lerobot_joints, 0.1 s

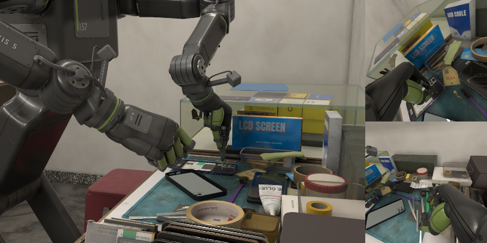R joints 104 86 -144 124 30 -6 93, 370 -243 136, 0 65 -76, 100 0 0, 16, tips 17 25 107, 17 69 108, 6 44 74, -10 40 66, -21 39 59. L joints 87 2 -120 96 -106 98 -5, 407 60 85, 8 1 -100, -26 -97 -4, 1, tips 17 -34 124, 16 -56 126, 6 -45 62, -10 -44 55, -20 -38 54. Torso joints 451. Base. Camera 609 -901 349, -29 93 -21, 95 30 -1
{"right_j1.pos": 104.1, "right_j2.pos": 85.6, "right_j3.pos": -143.9, "right_j4.pos": 123.6, "right_j5.pos": 30.1, "right_j6.pos": -5.7, "right_j7.pos": 92.8, "right_grip.pos": 17, "right_thumb_x.pos": 17.2, "right_thumb_y.pos": 25.3, "right_thumb_z.pos": 106.5, "right_index_x.pos": 17.2, "right_index_y.pos": 68.7, "right_index_z.pos": 107.6, "right_middle_x.pos": 6.4, "right_middle_y.pos": 43.8, "right_middle_z.pos": 74.0, "right_ring_x.pos": -9.6, "right_ring_y.pos": 40.0, "right_ring_z.pos": 66.1, "right_little_x.pos": -21.1, "right_little_y.pos": 39.1, "right_little_z.pos": 59.4, "left_j1.pos": 87.3, "left_j2.pos": 2.4, "left_j3.pos": -120.4, "left_j4.pos": 96.3, "left_j5.pos": -105.7, "left_j6.pos": 98.2, "left_j7.pos": -5.2, "left_grip.pos": 2, "left_thumb_x.pos": 17.1, "left_thumb_y.pos": -34.1, "left_thumb_z.pos": 124.0, "left_index_x.pos": 16.1, "left_index_y.pos": -55.8, "left_index_z.pos": 125.7, "left_middle_x.pos": 6.5, "left_middle_y.pos": -45.3, "left_middle_z.pos": 62.0, "left_ring_x.pos": -10.0, "left_ring_y.pos": -43.7, "left_ring_z.pos": 55.4, "left_little_x.pos": -20.4, "left_little_y.pos": -38.3, "left_little_z.pos": 54.4, "t1.pos": 450.7, "forward.pos": 0.0, "left.pos": 0.0, "turn_left.pos": 0.0}

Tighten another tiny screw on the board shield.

{"right_j1.pos": 104.2, "right_j2.pos": 85.6, "right_j3.pos": -143.9, "right_j4.pos": 123.6, "right_j5.pos": 30.1, "right_j6.pos": -5.7, "right_j7.pos": 92.8, "right_grip.pos": 17, "right_thumb_x.pos": 17.4, "right_thumb_y.pos": 24.7, "right_thumb_z.pos": 106.6, "right_index_x.pos": 17.4, "right_index_y.pos": 69.2, "right_index_z.pos": 107.7, "right_middle_x.pos": 6.4, "right_middle_y.pos": 43.7, "right_middle_z.pos": 73.3, "right_ring_x.pos": -9.6, "right_ring_y.pos": 40.1, "right_ring_z.pos": 66.1, "right_little_x.pos": -21.4, "right_little_y.pos": 39.5, "right_little_z.pos": 59.0, "left_j1.pos": 87.2, "left_j2.pos": 2.4, "left_j3.pos": -120.6, "left_j4.pos": 96.1, "left_j5.pos": -105.7, "left_j6.pos": 98.1, "left_j7.pos": -5.3, "left_grip.pos": 0, "left_thumb_x.pos": 18.1, "left_thumb_y.pos": -52.1, "left_thumb_z.pos": 118.0, "left_index_x.pos": 20.1, "left_index_y.pos": -36.5, "left_index_z.pos": 117.5, "left_middle_x.pos": 6.5, "left_middle_y.pos": -45.3, "left_middle_z.pos": 61.9, "left_ring_x.pos": -10.2, "left_ring_y.pos": -43.8, "left_ring_z.pos": 55.2, "left_little_x.pos": -19.8, "left_little_y.pos": -38.3, "left_little_z.pos": 54.5, "t1.pos": 450.6, "forward.pos": 0.2, "left.pos": 0.0, "turn_left.pos": 0.0}
